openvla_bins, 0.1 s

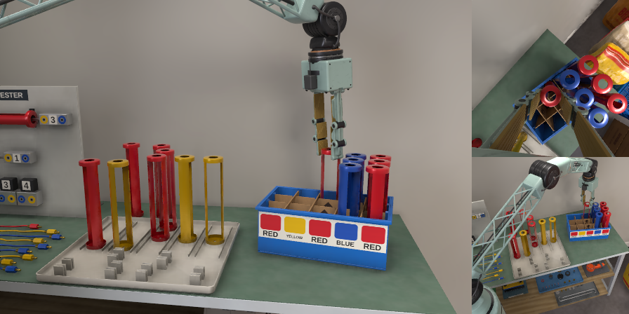R 257 -25 1222, 9 96 26, 42 20 -88, 53. Base. Camera 1311, -1 -98 -22

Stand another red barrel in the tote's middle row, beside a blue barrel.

128 131 128 128 128 129 101 128 128 128
